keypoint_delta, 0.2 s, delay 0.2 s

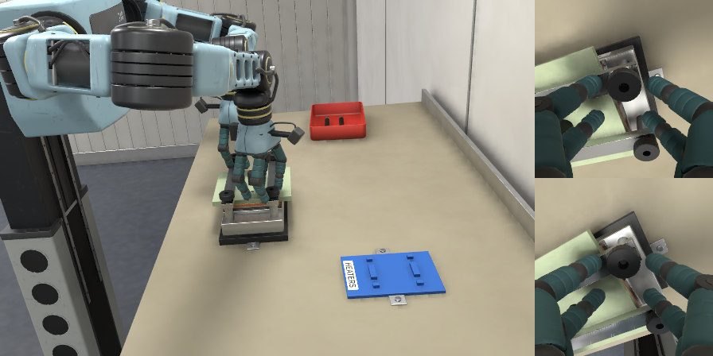R -50 433 883, 0 100 0, -48 0 -88, 37, tips 18 -27 131, 19 26 131, -19 26 131, -19 -26 131. L -94 434 1046, 0 100 -1, 33 1 94, 37, tips 18 27 131, 19 -27 131, -19 -27 131, -19 26 131. Base. Camera 530, -4 42 91, 100 9 0

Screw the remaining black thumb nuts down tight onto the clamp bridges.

R500500500487500476513500524t500510498i500486497m500488498r500513497 L500500500491500473509500527t500490498i500515497m500515497r500486498
